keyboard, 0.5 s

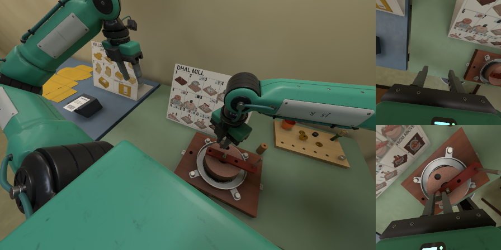R 123 378 237, 1 100 0, 58 0 -82, 18. L -206 247 438, 0 100 0, 91 0 -40, 53. Base. Camera 548, 0 76 64, 100 0 0

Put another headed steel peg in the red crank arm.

R> a30 s2 q1 x18
